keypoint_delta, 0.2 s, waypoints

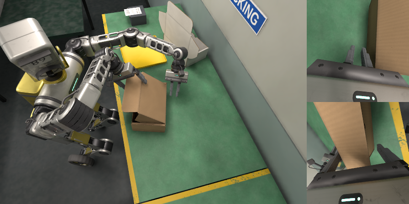R -88 730 526, 50 86 -4, -86 51 6, 110. L 113 819 530, -9 81 -57, -98 2 18, 20. Base. Camera 881, 0 86 50, 100 -1 0

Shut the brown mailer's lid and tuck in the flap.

R500498500498501500498499500 L500499500500500500500500500 B500500500
